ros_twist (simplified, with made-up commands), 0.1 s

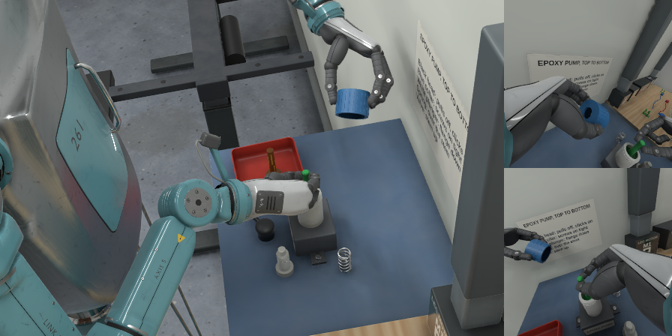R 407 11 151, 41 72 -56, 87 -50 -1, 1, tips 19 34 124, 22 55 126, 7 45 63. L 509 116 212, -28 -77 -57, -94 35 0, 45, tips 14 -16 124, 21 -76 125, 4 -76 125. Camera 337 -719 955, -1 70 -72, 98 -12 -13

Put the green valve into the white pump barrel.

right_twist: {linear: {x: 0.009, y: 0.001, z: -0.059}, angular: {x: 0.00, y: 0.00, z: 0.00}}
right_gripper: {position: 0.000}
right_thumb: {thumb_x: 0.000, thumb_y: 0.000, thumb_z: 0.000}
right_index: {index_x: 0.000, index_y: 0.000, index_z: 0.000}
right_middle: {middle_x: 0.000, middle_y: 0.000, middle_z: 0.000}
left_twist: {linear: {x: 0.000, y: 0.000, z: 0.000}, angular: {x: 0.00, y: 0.00, z: 0.00}}
left_gripper: {position: 0.030}
left_thumb: {thumb_x: 0.000, thumb_y: 0.000, thumb_z: 0.000}
left_index: {index_x: 0.000, index_y: 0.000, index_z: 0.000}
left_middle: {middle_x: 0.000, middle_y: 0.000, middle_z: 0.000}
